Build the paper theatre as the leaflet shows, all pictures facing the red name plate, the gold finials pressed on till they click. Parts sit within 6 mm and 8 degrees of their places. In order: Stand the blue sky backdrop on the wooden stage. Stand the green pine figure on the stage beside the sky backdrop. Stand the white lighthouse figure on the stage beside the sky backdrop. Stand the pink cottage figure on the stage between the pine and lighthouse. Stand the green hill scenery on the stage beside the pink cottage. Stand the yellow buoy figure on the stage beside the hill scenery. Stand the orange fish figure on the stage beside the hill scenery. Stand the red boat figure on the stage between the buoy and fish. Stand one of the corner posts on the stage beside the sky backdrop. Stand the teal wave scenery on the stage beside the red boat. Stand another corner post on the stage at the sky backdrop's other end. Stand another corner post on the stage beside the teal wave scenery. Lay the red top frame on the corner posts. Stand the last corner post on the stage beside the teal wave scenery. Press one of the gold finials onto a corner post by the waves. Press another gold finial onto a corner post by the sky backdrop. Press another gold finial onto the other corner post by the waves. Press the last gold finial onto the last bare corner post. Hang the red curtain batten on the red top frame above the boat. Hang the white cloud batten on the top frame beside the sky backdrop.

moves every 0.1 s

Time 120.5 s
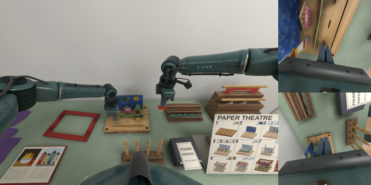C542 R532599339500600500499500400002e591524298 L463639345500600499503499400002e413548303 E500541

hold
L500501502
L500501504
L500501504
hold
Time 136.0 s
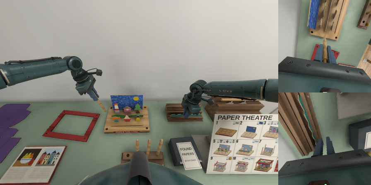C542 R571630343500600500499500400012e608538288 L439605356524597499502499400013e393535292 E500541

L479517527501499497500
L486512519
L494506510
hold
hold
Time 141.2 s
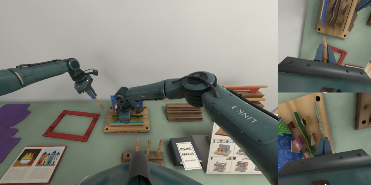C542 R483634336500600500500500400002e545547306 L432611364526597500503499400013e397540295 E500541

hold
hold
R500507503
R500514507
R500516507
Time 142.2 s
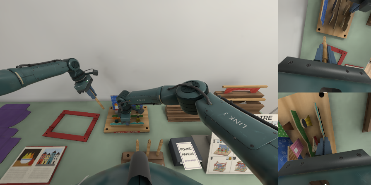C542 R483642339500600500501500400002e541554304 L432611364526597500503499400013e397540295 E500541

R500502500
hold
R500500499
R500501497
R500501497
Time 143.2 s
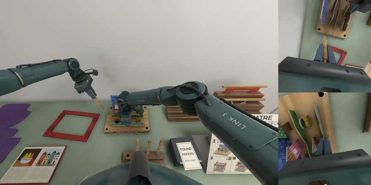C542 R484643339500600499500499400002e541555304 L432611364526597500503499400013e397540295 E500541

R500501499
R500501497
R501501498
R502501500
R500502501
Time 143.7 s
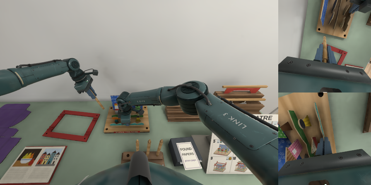C542 R484643338500600500501500400002e541554304 L432611364526597500503499400013e397540295 E500541

R498503501
hold
R500502500
R501501500
hold
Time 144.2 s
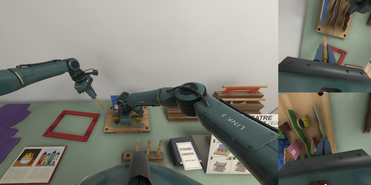C542 R483644339500600500501500400002e541555304 L432611364526597500503499400013e397540295 E500541

hold
hold
R500502500
R500504500
R500505500
R500504500
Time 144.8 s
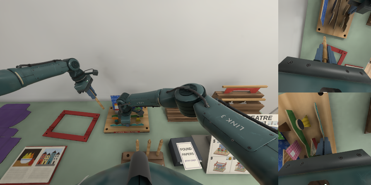C542 R483646339500600500501500400002e540556304 L432611364526597500503499400013e397540295 E500541

R500503500
R500502500500500500514
hold
hold
hold
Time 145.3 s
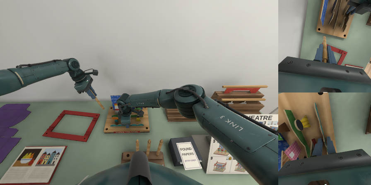C542 R484647339500600500501500400016e540557303 L432611364526597500503499400013e397540295 E500541

R500497500500500500514 L501498501
R500487500 L504489504
R500474500 L507478508
R501460499 L511466512
R503451495 L515457515e518480512
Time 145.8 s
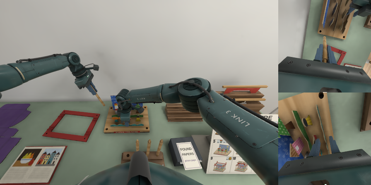C542 R483637338500600500501500400030e543550305 L435603367526597500503499400013e399538297 E500541

R507449487 L518453518e524478514
R511452477500501500500 L518459518e527482515
R516457468 L513494513
R519461462 L508530508
R521465459 L502550503
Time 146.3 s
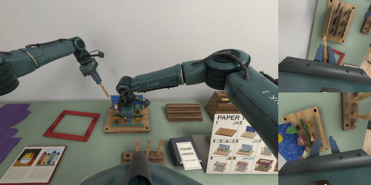C542 R489612326500600501500501400030e557531307 L442594375526597500503499400013e410534303 E500541

R521467458e527467494 L501547502
R522470456 L500536500
R523474454 L500525500
R525482451 L500513500
R526491450 L500505500
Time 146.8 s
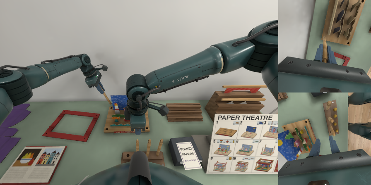C542 R501598303500600502500502400030e571516303 L442611375526597500503499400013e412543303 E500541

R525498451
R522501455
R517503465 L500500500
R512504476499501500500e502496498
R506503488
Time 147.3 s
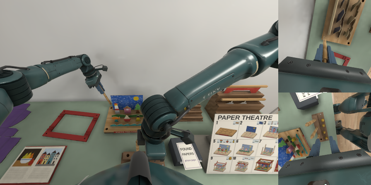C542 R510598283500600501499501400030e576513301 L442611375526597500503500400013e412543303 E500541

R502501495
hold
hold
L500508500
L500516500
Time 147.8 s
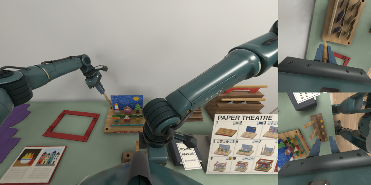C542 R511599281500600501499501400030e576513301 L442612375526597500503500400013e412543303 E500541

L500519500
L500516500
L500512499e503504502
L500509500e503502501
L500506500e503502502
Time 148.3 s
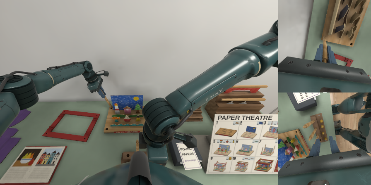C542 R511599281500600501499501400030e576513301 L442620375526597500503500400013e414547304 E500541

L500506500e503502502
L500504500e501503501
L500502500e500503501
L499501500e500501500
L498501500
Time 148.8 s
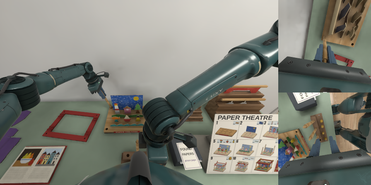C542 R511599281500600501499501400030e576513301 L442621375526597500503499400013e415548304 E500541

L499500500500500501500
L500499500500500503500
L504499500500500507500
L508499500500501509500
L510499500500500511500
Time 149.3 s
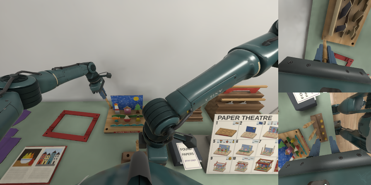C542 R511599281500600501499501400030e576513301 L444621375518598500503500400013e417547305 E500541

L510500501500500511500
L509501501499500510500
L507502501500500508500
L506502500500500506500
L505501500500500504500
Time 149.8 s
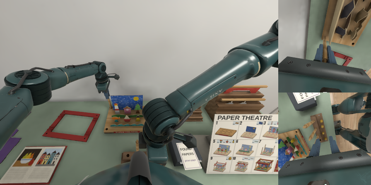C542 R511599281500600501499501400030e576513301 L448622375502600499503499400013e424545307 E500541

L503501500
L502500500500500501500
L501500500
hold
hold
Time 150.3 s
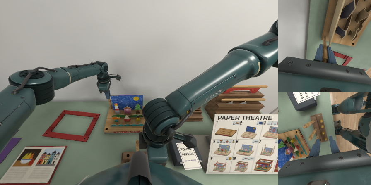C542 R511599281500600501499501400030e576513301 L449622375500600499503499400013e426545308 E500541

L500502500
L500505500
L501506500
L501505500
L501503500
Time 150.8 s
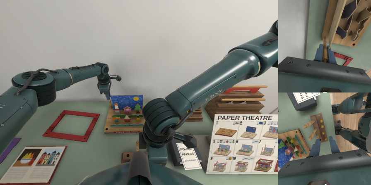C542 R511599281500600501499501400030e576513301 L449624375500600499503499400013e427547308 E500541

L500502500500500499517
hold
hold
hold
L500497500
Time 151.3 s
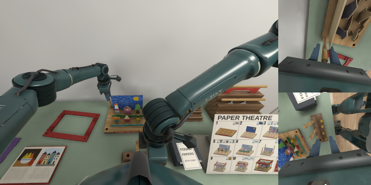C542 R511599281500600501499501400030e576513301 L449624375501600499503499400030e426547308 E500541

L500487500
L500475500e493483500
L500461500e492474500
L500452499
L505450491
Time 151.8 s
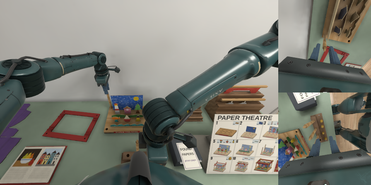C542 R511599281500600501499501400030e576513301 L449607375501600500503499400030e423537307 E500541

L510457481
L517474467500501500500
L524490456e477481489
L527499450499501500500e481483489
L527501449499501500500
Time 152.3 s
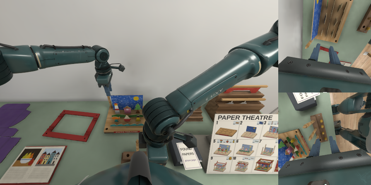C542 R511598281500600501499501400030e576513301 L460597355501600500501500400030e411525302 E500541

L526501452499501500500
L524501457499501500500
L519501466
L513501476
L506500488
